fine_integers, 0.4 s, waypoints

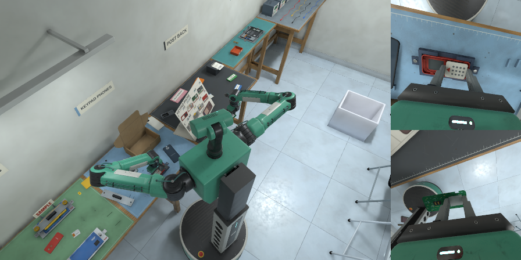R 415 -533 116, 0 1 -100, 12 -99 -1, 32. L 419 188 29, 1 0 -100, -26 97 0, 52. Base. Camera -437 494 1622, 48 -37 -79, -63 -78 -2
41525,-53318,11552,-31295,-1850,35,3161,41904,18815,2926,-4079,31040,-21,5150,0,0,0

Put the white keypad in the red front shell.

41533,-53328,11548,-31298,-1850,45,3011,41828,18785,3074,-4078,31038,-25,4957,-8,14,3
